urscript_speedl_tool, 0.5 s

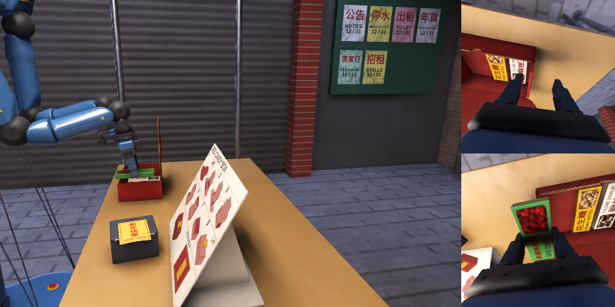R -350 380 1164, 17 98 3, -21 1 98, 55. L -454 376 1418, 33 94 6, -19 0 98, 61. Base. Camera 502, 0 26 97, 100 -1 0

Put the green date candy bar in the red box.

speedl(in_tool([-0.023, 0.119, 0.022, 0.00, -0.01, 0.04]), a=5) # right
rq_move(115) # right
speedl(in_tool([0.000, 0.000, 0.000, 0.00, 0.00, 0.00]), a=5) # left
rq_move(90) # left
set_base([0.000, 0.000, 0.000])
